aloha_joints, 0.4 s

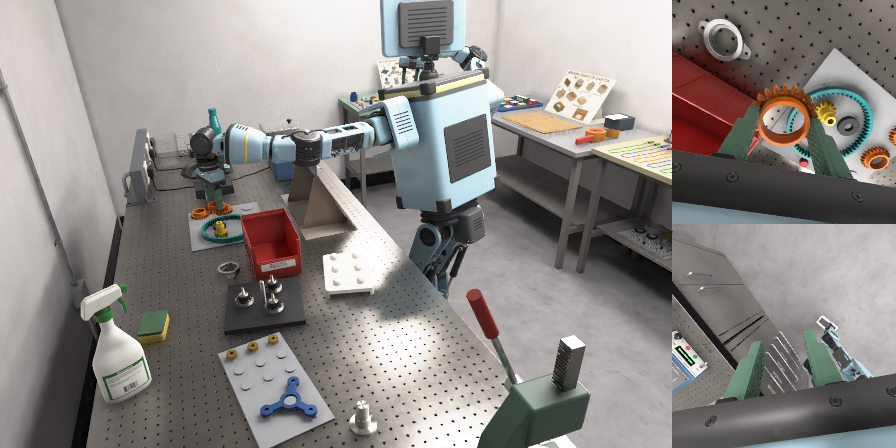R joints 130 54 -78 118 -69 108 112, 364 -249 367, 19 -2 -98, -69 -72 -12, 41. L joints 79 94 -56 48 -95 98 -138, 213 829 187, 0 0 -100, 100 -2 0, 51. Torso joints 495. Base. Camera -1160 1429 833, 70 -55 -46, -64 -76 -5
[1.384, 1.648, -0.985, 0.829, -1.665, 1.719, -2.404, 0.46, 2.273, 0.945, -1.356, 2.053, -1.205, 1.893, 1.956, 0.38, 0.495, 0.000, 0.000, 0.000]

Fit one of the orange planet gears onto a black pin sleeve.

[1.381, 1.655, -0.991, 0.821, -1.654, 1.713, -2.417, 0.37, 2.282, 0.942, -1.351, 2.066, -1.193, 1.894, 1.974, 0.38, 0.495, -0.033, 0.015, 0.021]
